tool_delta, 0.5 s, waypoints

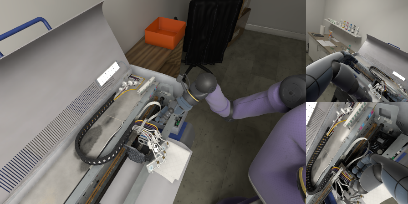R 33 565 458, -65 30 -70, -23 80 55, 18, tips 16 23 106, 26 57 106, 7 57 106. L 238 311 67, -39 46 80, 89 -4 45, 83, tips 17 11 104, 26 -92 107, 7 -92 107. Camera 585, 0 72 70, 100 0 0

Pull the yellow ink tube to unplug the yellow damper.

R497503530500501500501t500500500i500500500m500500500 L500500500500500500500
